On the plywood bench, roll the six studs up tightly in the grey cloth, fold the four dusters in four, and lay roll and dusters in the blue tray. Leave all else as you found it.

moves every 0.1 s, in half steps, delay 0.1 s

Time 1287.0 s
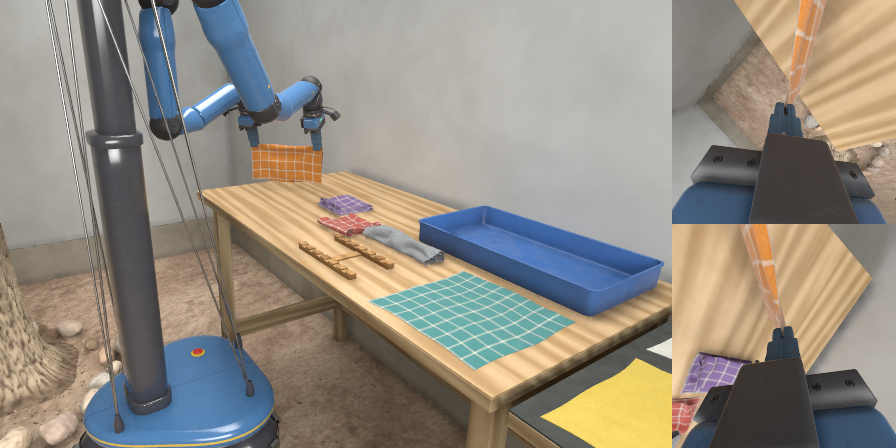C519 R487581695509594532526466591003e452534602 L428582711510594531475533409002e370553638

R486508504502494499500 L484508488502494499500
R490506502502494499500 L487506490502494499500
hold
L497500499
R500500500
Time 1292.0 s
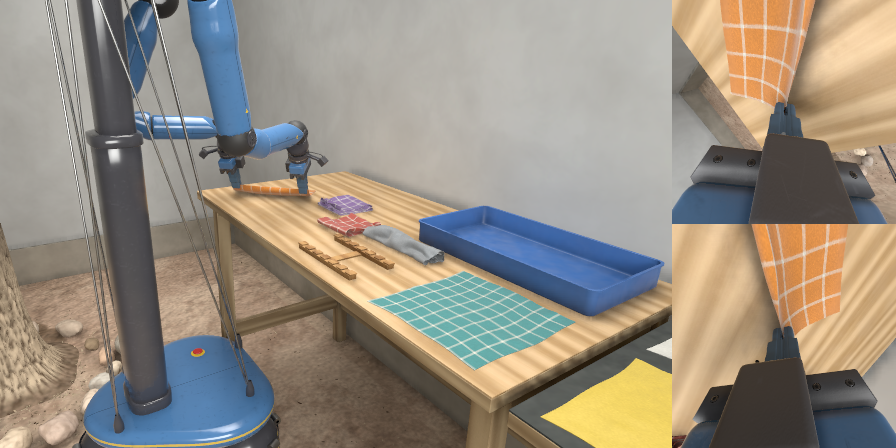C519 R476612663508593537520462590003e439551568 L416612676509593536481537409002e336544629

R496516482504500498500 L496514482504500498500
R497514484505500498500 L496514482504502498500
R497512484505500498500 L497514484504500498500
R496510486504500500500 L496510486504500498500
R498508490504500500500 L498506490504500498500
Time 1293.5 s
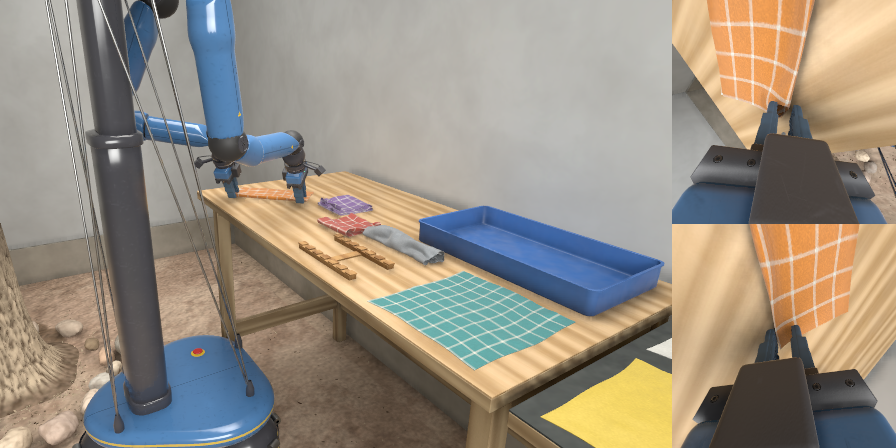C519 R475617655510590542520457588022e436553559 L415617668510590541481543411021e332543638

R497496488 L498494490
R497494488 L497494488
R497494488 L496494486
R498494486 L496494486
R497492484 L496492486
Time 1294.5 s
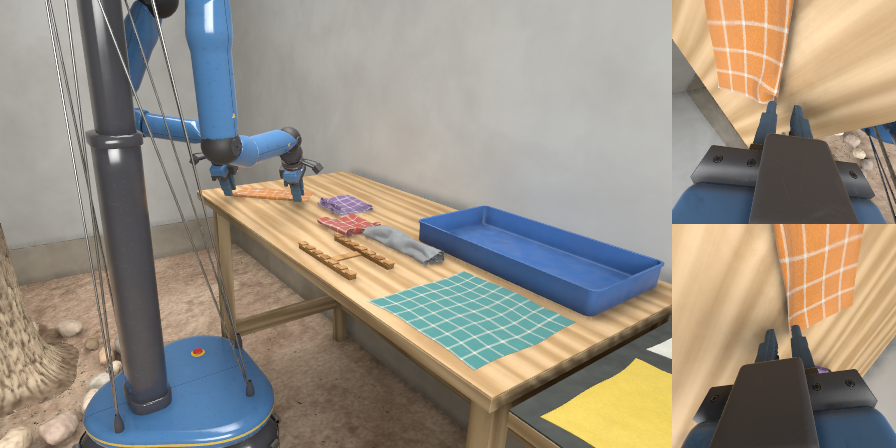C519 R473613648510590542519457588022e433553553 L413613661510591541481542411021e330542646

R499476498488500503500 L499478498488500503500
R499474498485500505504 L499474498484500503510
R500472500482500504500 L499472498482500504500
R499474498480500504500 L500474500482500504507
R499478498482500504500 L500478500485500505500
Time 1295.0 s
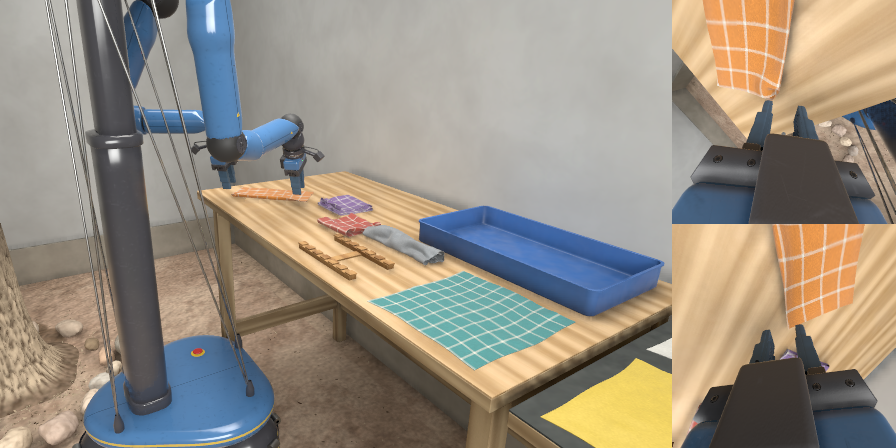C519 R473606648507595529521470593032e435553558 L413606661507596528480529406034e329542638

R500482500486500504500 L499482498486500504500
hold
R500498500498500501503 L500498500
hold
hold
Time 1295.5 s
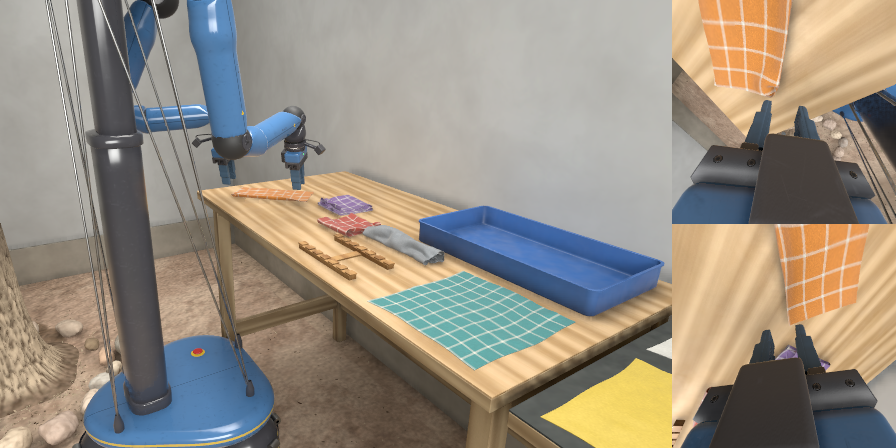C519 R473604648505598521521478595032e437552563 L413603661506598520479521405034e332543632

hold
hold
hold
R498498496500506500500 L508498508500506500500
R499498494498510501500 L515498515498512501500
R499500492498514501500 L521498519498514501500
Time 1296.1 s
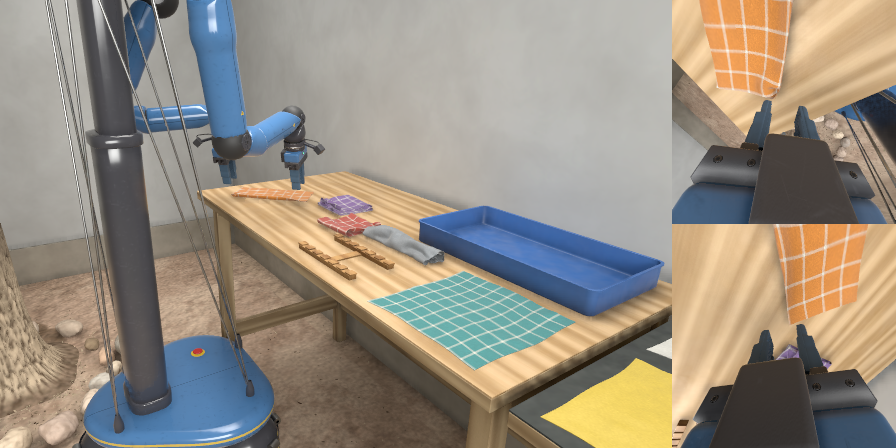C519 R473603647506598521524478595035e437552563 L414603662506598520476521405034e332543632

R499500492498518501500 L527498521498518501500
R497498493498522501500 L530500524498520501500
R497498493499524503503 L535498526498522501503
R495500493499524503500 L541498528498526501500
R495500493496526502500 L543498527498528501500
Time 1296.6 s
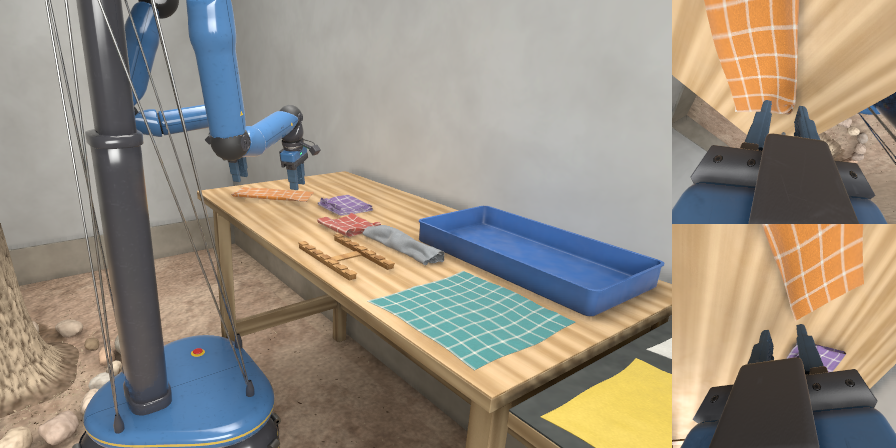C519 R472603645508598518542480588035e437552562 L423603668509598517458519411034e342547629

R494498496496528502500 L546496526497528499500
R495498498497530503500 L548498525498530501500
R494498501497530503500 L547498523496530502500
R495500502499530503500 L549498522496530502500
R495498504499530503500 L550498520496530502500
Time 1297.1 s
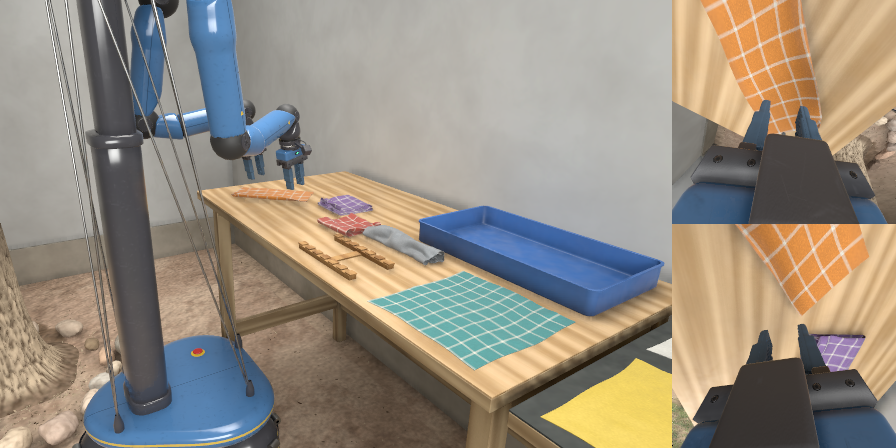C519 R471603645510599513565484574038e437552563 L436602675512599511435516426037e356551632

R496498506497530503503 L547498517497530503503
R497498508498528505500 L546498515499528503500
R497500508498528505500 L545498513499528503500
R498500510497526503500 L542498510497526503500
R498498510499524503500 L539498509497524503500
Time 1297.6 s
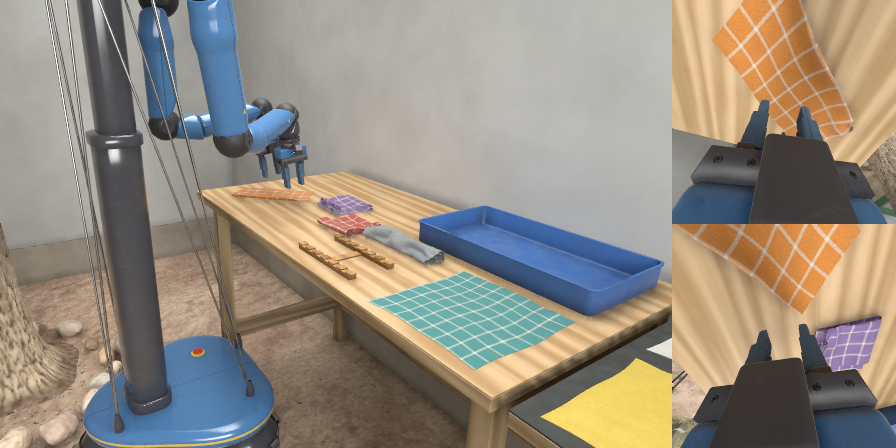C519 R470603647509599509584488553041e438552566 L449602680512599505416513447040e370553639

R500500509499524503500 L536500506499524503500
R500502511498522505500 L534500507499522503500
R500504511498522505500 L534504507499522503500
R502506510498524505500 L536506506500524504500
R505508511498524505500 L537508504498524505500
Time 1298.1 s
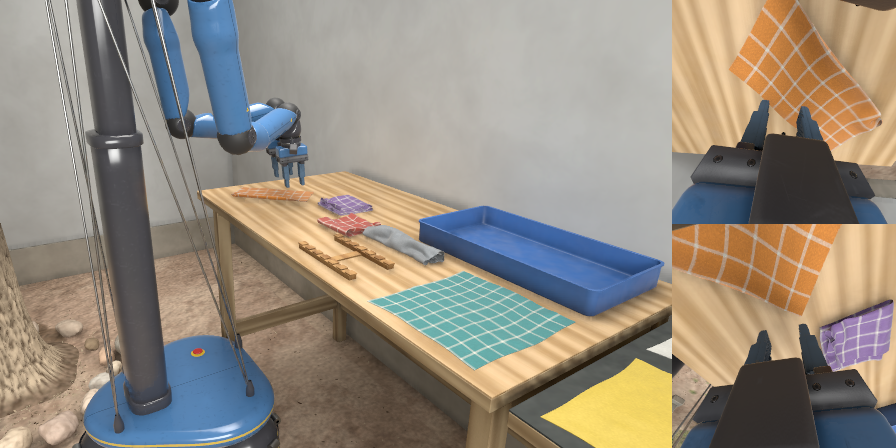C519 R470604650507600505594492533041e439551571 L458603682509600501406509467040e381553645

R506510513500524504500 L536510502498524505500
R506512513500524504500 L535510500500524504500
R507512512501524506500 L535512500500524504500
R507514512501524506500 L533512501500524504500
R508514514500522504500 L531512502501522506500
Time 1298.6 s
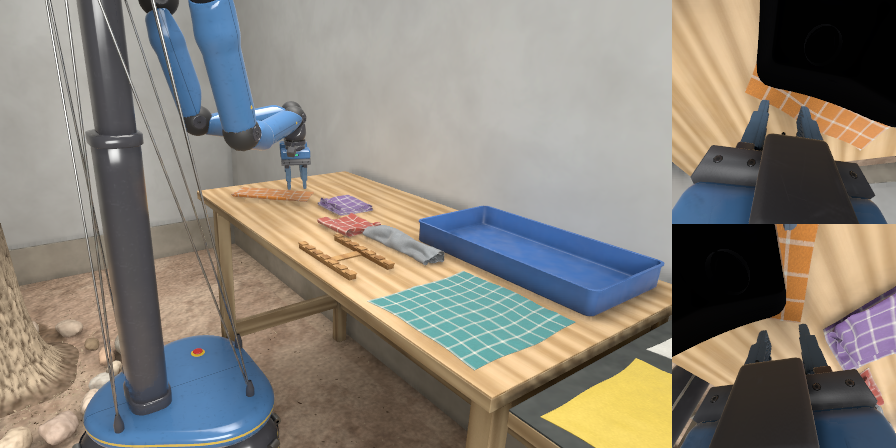C519 R472607653502600503599497510041e441549576 L468606682504600499401504490040e392551650

R507514512498520505500 L530514500501522506500
R507514512501520506500 L528514499500520504500
R507512512502520505500 L525514498500518504500
R508512509500518504500 L523512498500518504500
R508512508500514504500 L521510497502516504500
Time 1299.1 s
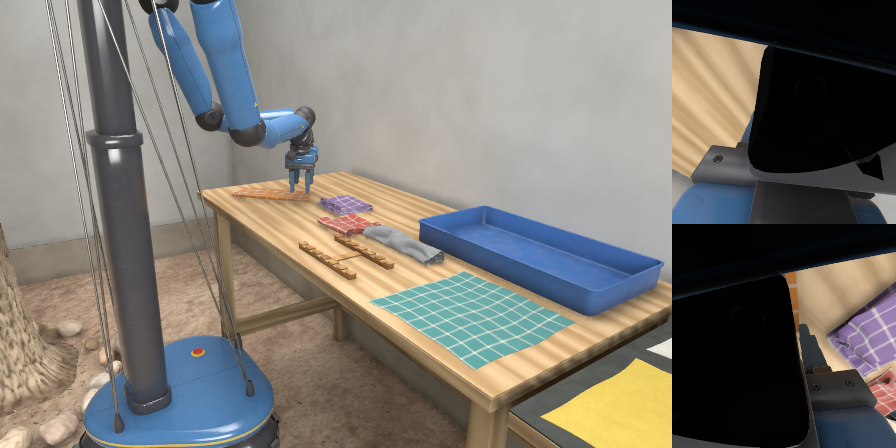C519 R474611656498600503600502492041e444547581 L476610682499600499400499508040e403548653

R506510508502512504500 L516510497502512504500
R505508507502510504500 L513508499501510502500
R504506505501508502500 L511506500501508502500
hold
R500500500 L502500499500502500500
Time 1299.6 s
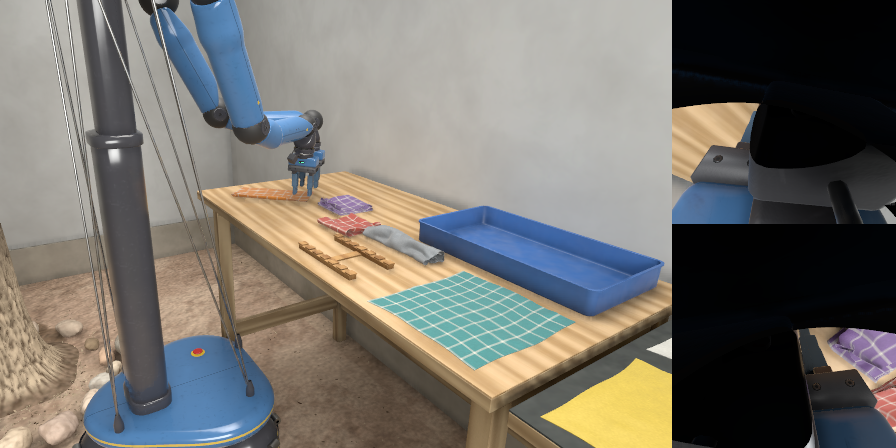C519 R475614658495600504598506480041e446546583 L480613682495600500402495519040e409545654

hold
hold
R500506500 L498504501
R500512500 L498512501
R500514500 L500516500
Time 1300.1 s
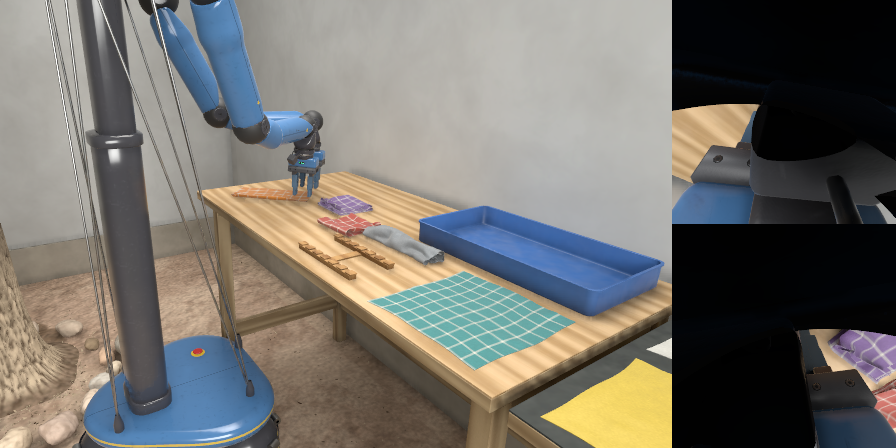C519 R475615658495600504598505481041e446546584 L480613682495600500402495520040e409545654

R500516500 L502516499
R500516500 L500516500
R500514500 L500514500
R500510500 L500510500
R499506498 L500506500
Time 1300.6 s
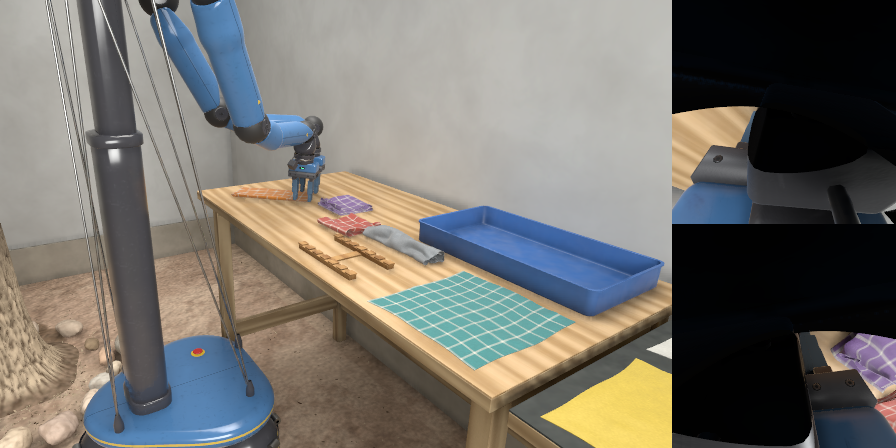C519 R476619658495600504598505481041e447545584 L480618682495600500402495520040e410545654

R500504500 L500504500
R500506500 L500504500
hold
hold
hold
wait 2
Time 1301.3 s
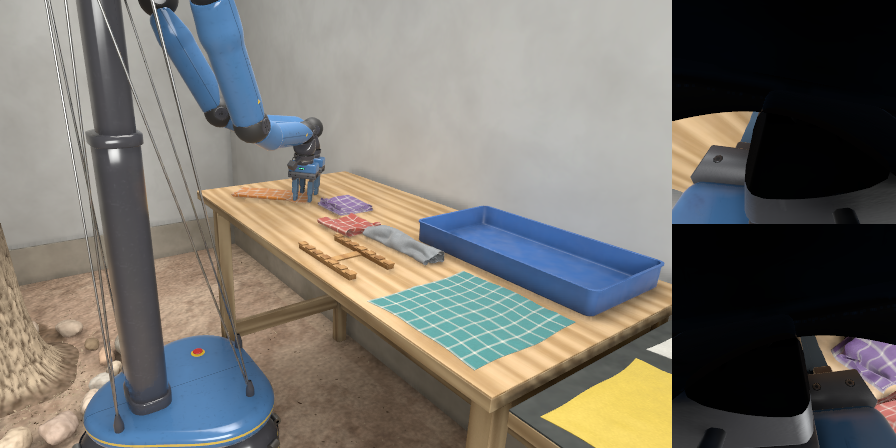C519 R476619658496600503598505480041e447545585 L480619682495600500402495520040e410545654

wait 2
R496506500501500502494 L499502503500500500495
R494506501502500504489 L496502502501500502490
R492506501 L495500502
R489506500502500504490 L494500501499500503486
R487506501502500504490 L495500502498500501491
R489506500500500504495 L495500502500500500491
